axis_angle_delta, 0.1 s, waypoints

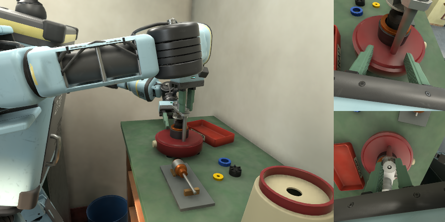R 482 -11 173, 0 0 -100, -91 -42 0, 24. L 488 105 66, -8 -89 -45, -100 8 0, 60. Base. Camera 221 -726 399, 25 92 -30, 97 -25 3

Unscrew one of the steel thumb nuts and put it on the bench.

right position: 0.0 0.2 -0.1; rotation: 0.02 -0.01 1.00 28.6; gripper: 0.0
left position: 0.0 0.1 -1.0; rotation: 0.76 -0.50 0.42 1.0
base: 0.0 0.0 0.0
